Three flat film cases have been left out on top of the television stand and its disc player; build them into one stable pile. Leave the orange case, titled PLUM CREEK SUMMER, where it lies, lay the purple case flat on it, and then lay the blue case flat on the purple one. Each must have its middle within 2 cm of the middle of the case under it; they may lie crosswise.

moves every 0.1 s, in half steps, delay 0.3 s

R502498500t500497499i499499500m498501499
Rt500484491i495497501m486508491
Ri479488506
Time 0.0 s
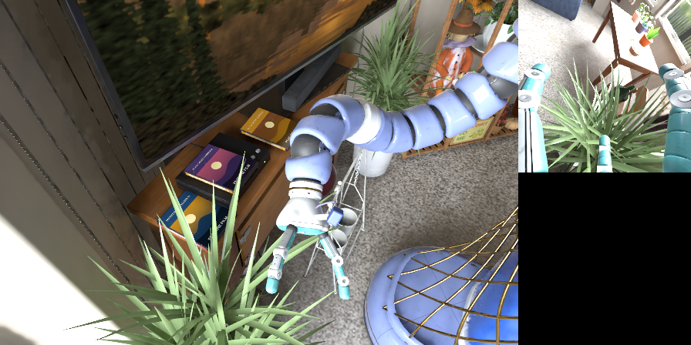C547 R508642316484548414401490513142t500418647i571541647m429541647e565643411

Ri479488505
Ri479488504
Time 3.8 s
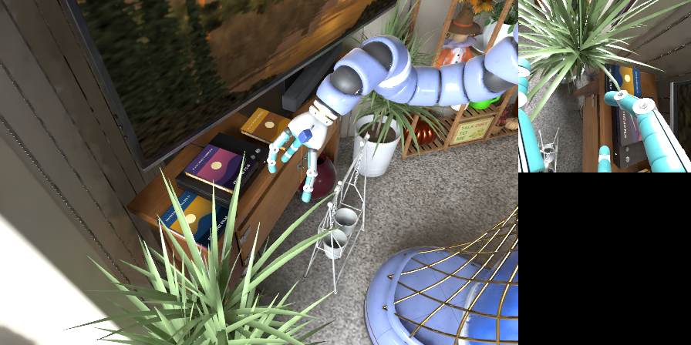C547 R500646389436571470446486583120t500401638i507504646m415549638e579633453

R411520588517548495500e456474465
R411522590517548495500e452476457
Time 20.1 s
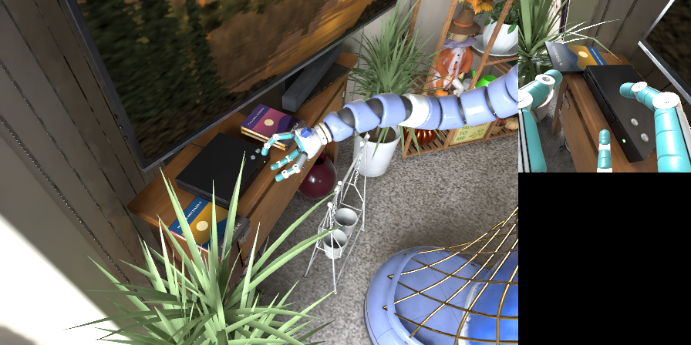C547 R498677422409528469470508595092t500435646i528516647m443533647e624674460

R479562410462506512500t500512500m511494500
R468554414462506512500t500512500m510494500
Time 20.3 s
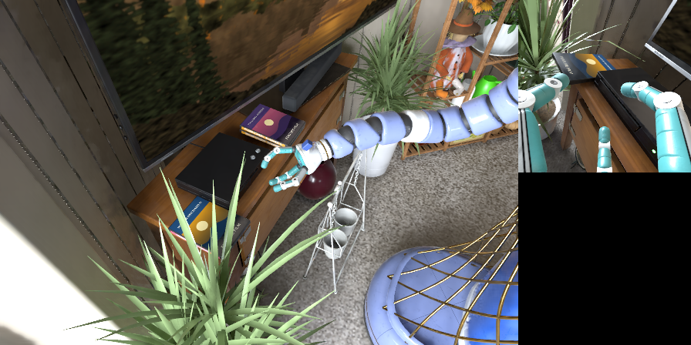C547 R497683413408520467471519594082t500444647i529516647m449529646e626680453

R454546416462508512500t500512500m510494500e443524434
R441536423469506511500t500505500m509494500e433516426
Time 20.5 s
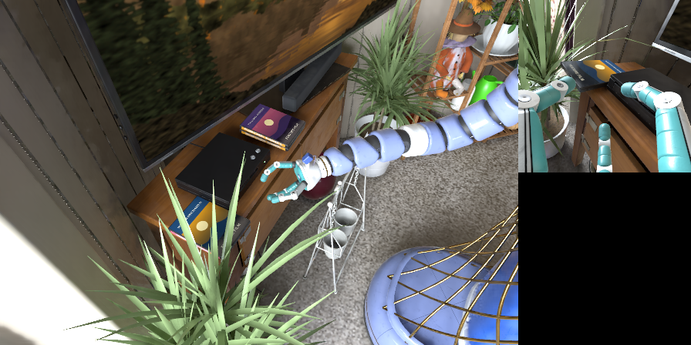C547 R496689405407512466471530591072t500452646i529516647m456525646e625684447

R435526428481504507500t500504500m504498500e430506422
R438520445490502502500t500501500i499500500
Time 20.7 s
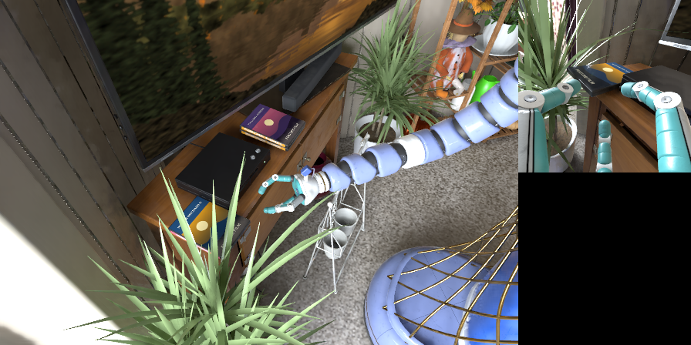C547 R493693398406504466470539587062t500459647i529516647m462522647e622687445

R437508464t500505499i494497498m504498499
R448510482t500501500i499499499m501499500
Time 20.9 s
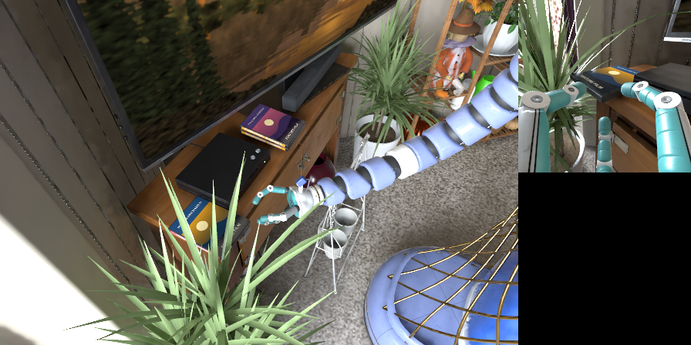C547 R488696392405497468470547583054t500465647i529516647m468518647e616688440

R456500493i501500500m502499500
R471500499
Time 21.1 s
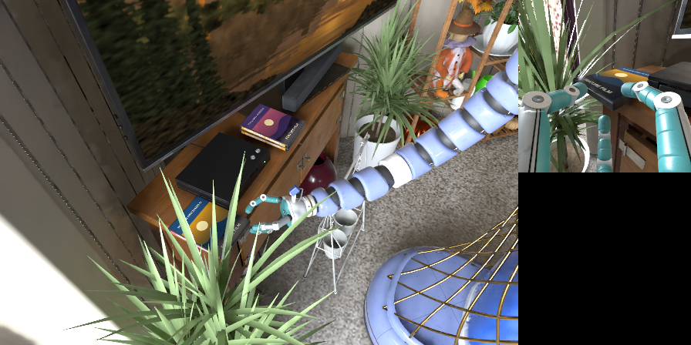C547 R483698386405494468469550581052t500466647i529516647m469518647e609688434

hold
Ri501501500
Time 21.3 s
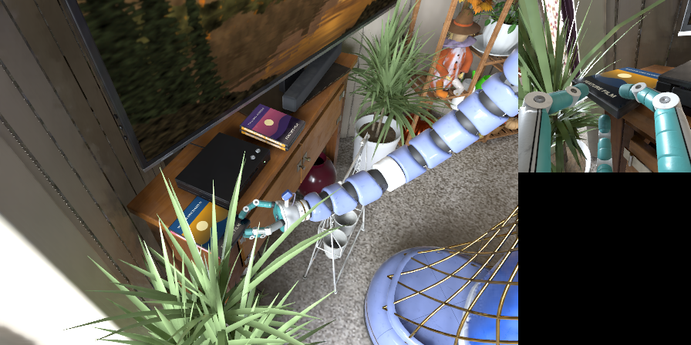C547 R478699385405494468469550581047t500468646i525515646m471517646e604687432

hold
hold
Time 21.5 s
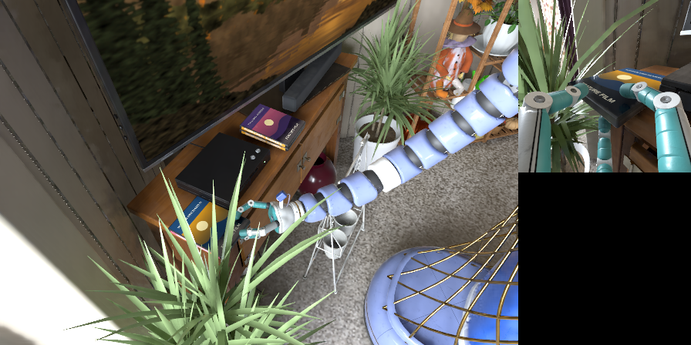C547 R475699384405494468470550581048t500468646i527516646m471517646e601686431

hold
hold
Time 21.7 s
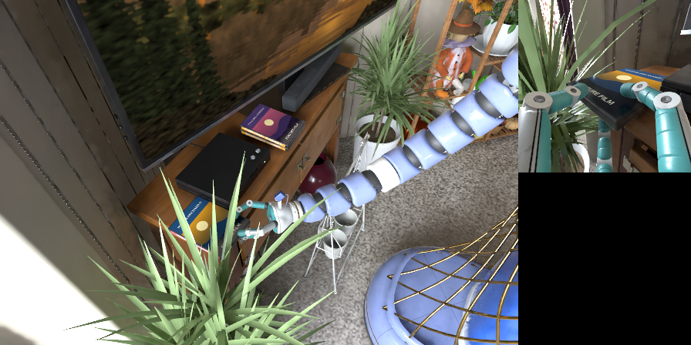C547 R474699384405495469470550581049t500467646i528516647m472516646e601686430

hold
R502498502
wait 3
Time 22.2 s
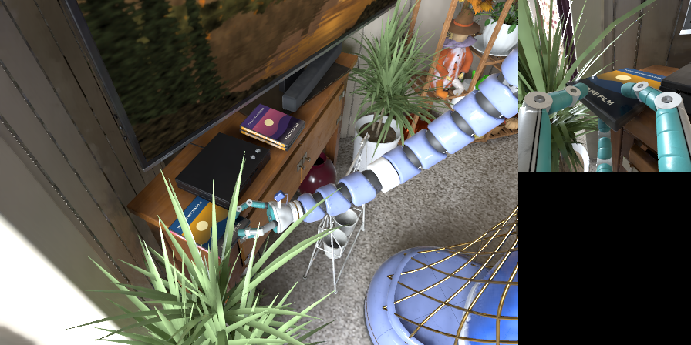C547 R474699385405495469471550581049t500467646i528516646m472516646e601686430

Rt500502500i498499500m502499500
Rt500505500i496498500m504498500
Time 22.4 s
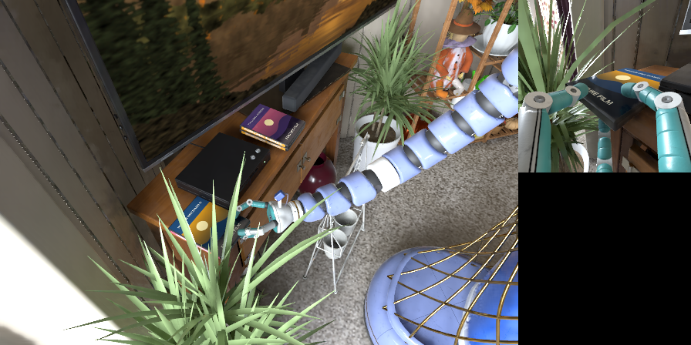C547 R475699385405495469471550581049t500467646i528516646m472516646e601686431

Rm504498500
Rt500505500i496498500m504498500
Rt500505500i496498500m504498500
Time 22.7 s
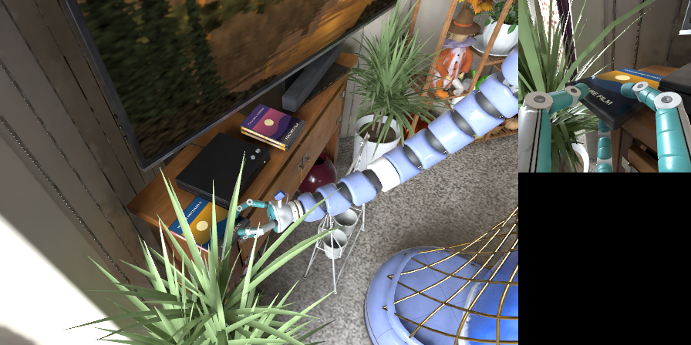C547 R475699385405495469471550581047t500469646i528516646m473516646e601686431

Rt500505500i496498500m504498500
Rt500505500i496497500m504498500
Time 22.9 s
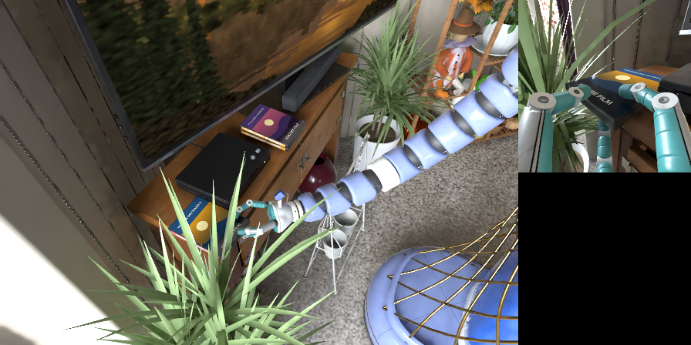C547 R475699385405495469471550581041t500472646i525515646m475515646e601686431

Rt500505500i496497500m504498500
Rt500505500i496497500m504497500
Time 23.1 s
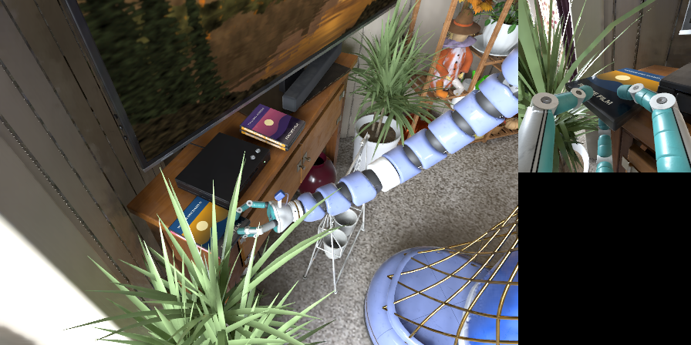C547 R475699385405495469471550581035t500475646i523514646m477513646e601686431

Rt500505500i496498500m504497500
Rt500505500i496498500m504497500
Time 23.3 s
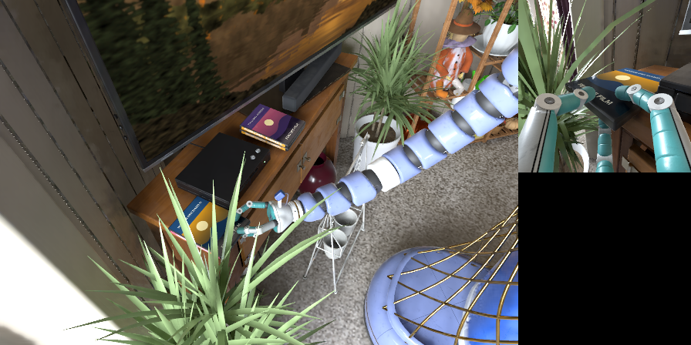C547 R475699385405495469471550581030t500478646i521512646m480512646e601686431

Rt500505500i496498500m499500500
Rt500505500i496498500
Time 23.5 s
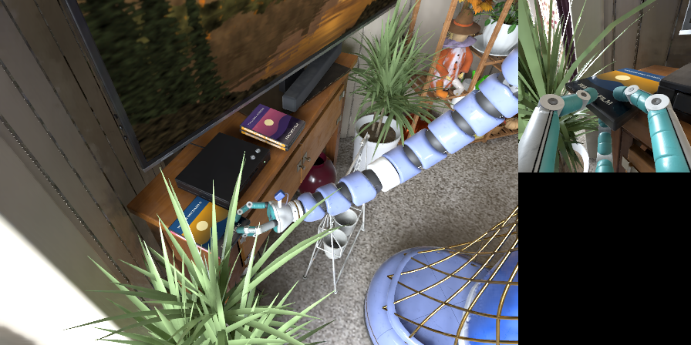C547 R475699385405495469471550581024t500482646i518510647m481511647e601686431

Rt500501500i496498500
Ri496497500
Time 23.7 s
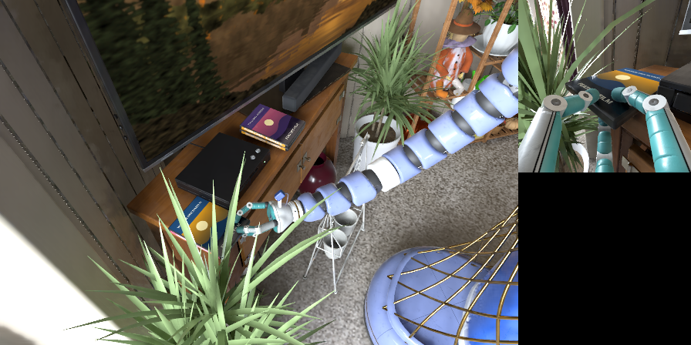C547 R475699385405495469471550581020t500484647i516509647m483510647e601686431

Ri496497500
Ri495497500
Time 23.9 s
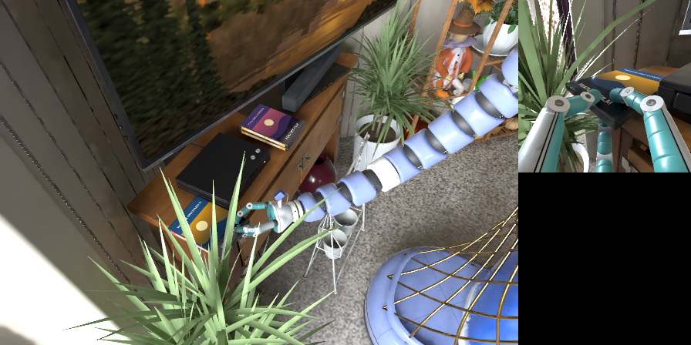C547 R475699385405495469470550581018t500486647i514508647m481511647e601686431

Ri495497500
Ri494497500
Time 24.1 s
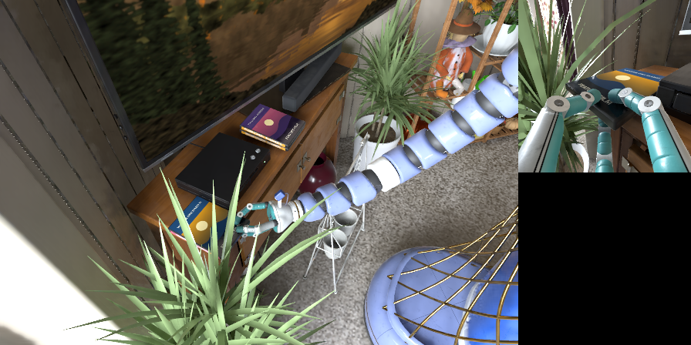C547 R475699385405495469471550581017t500486647i512507647m481511647e601686431

Rt500502499i494498498m502499499
Rt500508497i489495494m510495496
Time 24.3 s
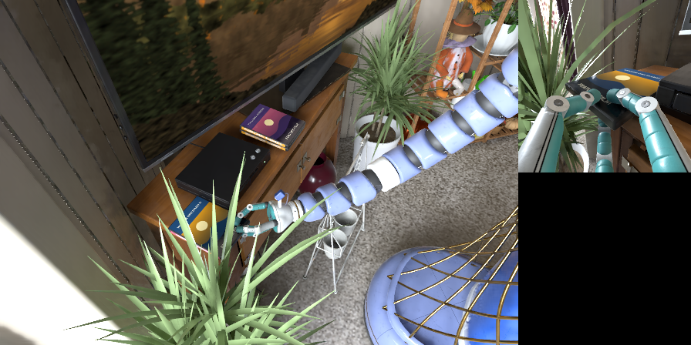C547 R475699385405495469470550581016t500485647i511505648m481511647e601686431

Rt500511495i486493490m514493493
Rt500510495i485493490m515492493
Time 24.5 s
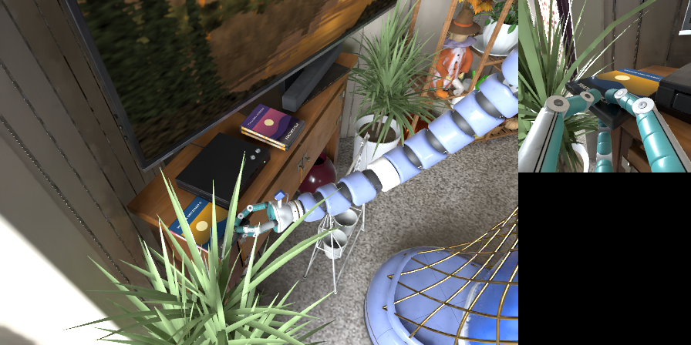C547 R475699385405495469470550581015t500485647i509504648m480511647e601686431

R498496500504500501500t500511494i484494489m518490491
R496488501510500500500t500512493i482494488m519489489
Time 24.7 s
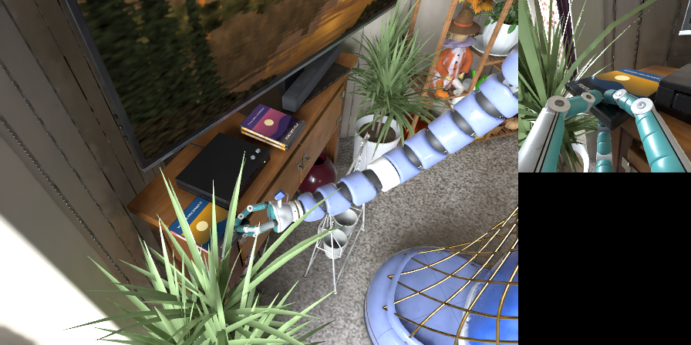C547 R475699385405495469470550581011t500488646i508502647m482510646e601686431

R494478501518500499500i483494489
R492470501522500498500i483493488m519490490
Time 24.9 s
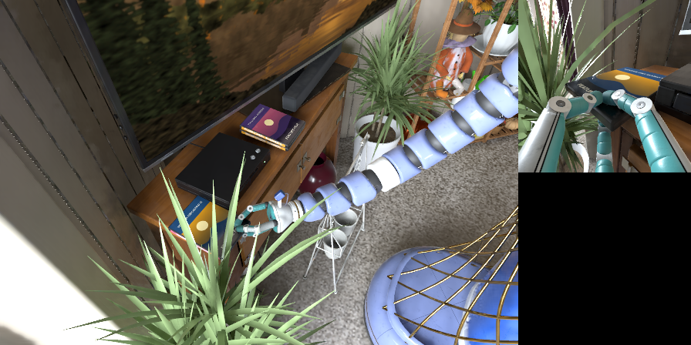C547 R475699385405495469470550581009t500490645i507501646m482510646e601686431

R491470506526500498500i482492488
R489466506528500499500t500514492i480491485m522488487
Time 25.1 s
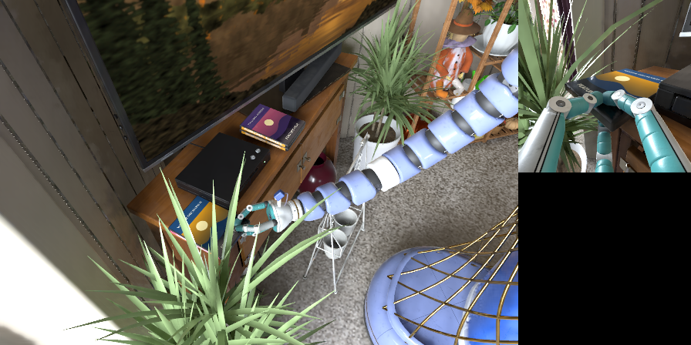C547 R474698385405496469471547583008t500490645i506501645m482510646e601686431

R489462510528500499500t500516490i478490482m524486485
R491458518529500501500t500517490i476489481m526486484
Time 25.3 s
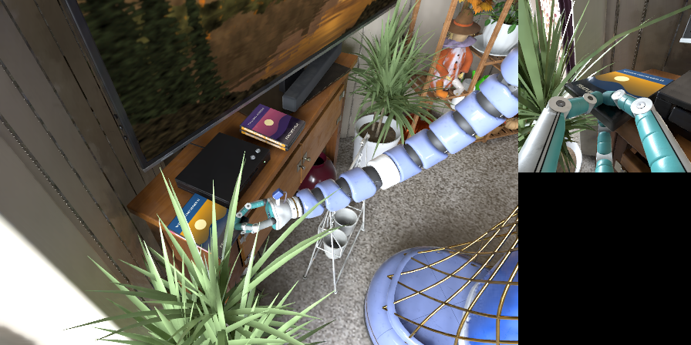C547 R473696385405499469471542586008t500490645i506501645m482510646e601685431

R495454533523502504500
R502456548517504505500
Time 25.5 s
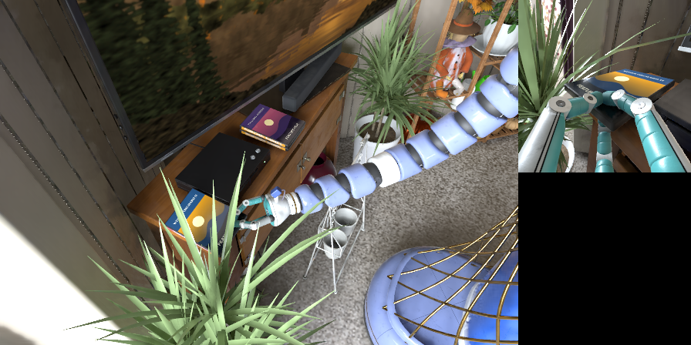C547 R472693386405502469472535589008t500490645i506500645m482510646e602684430

R520464572503504508500
R539468589491504510500
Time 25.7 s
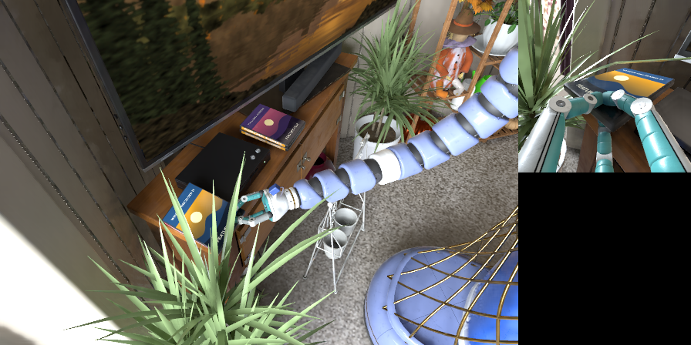C547 R471689388405504470472528592007t500491645i506500645m483510646e602683429

R557476602477500510500
R569484608467496509500
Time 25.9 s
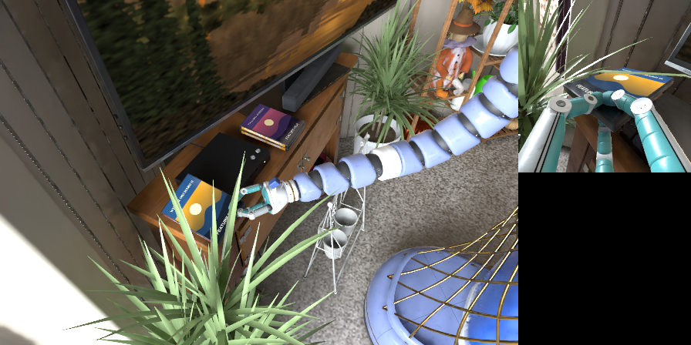C547 R472686392404504471473523594007t500491645i505500645m483510646e603683430

R570488604463494508500
R564486591464492506500
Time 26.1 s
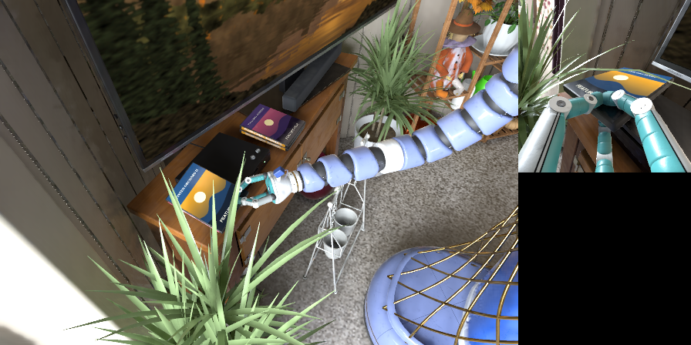C547 R475683400404501472473525593007t500491644i506500645m483510646e606683436

R545488564474494504500
R524492533485496505500
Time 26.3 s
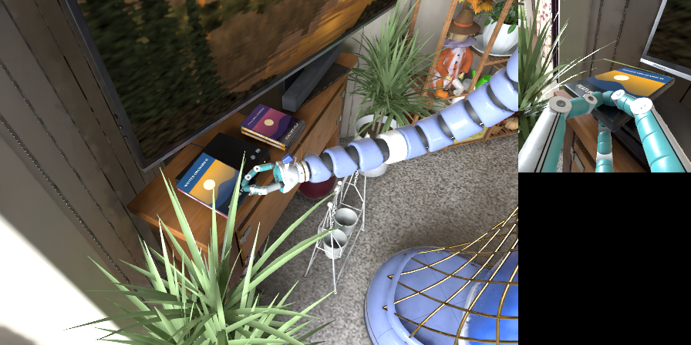C547 R482683410404497471472534590007t500491644i506500645m483510646e611683447

hold
R502500502
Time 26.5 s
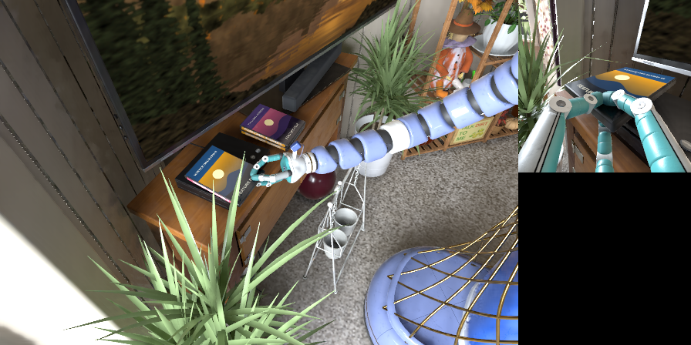C547 R487682417405493469469542585007t500491645i506500645m483510646e616681458

hold
hold
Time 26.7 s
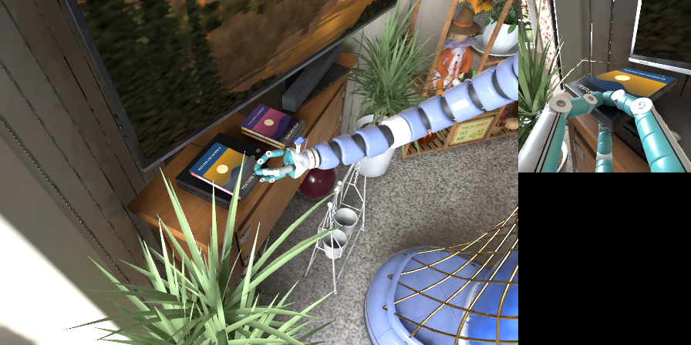C547 R489681420406491468468545583007t500491644i506500645m483510646e617679464

Rm525485484
hold
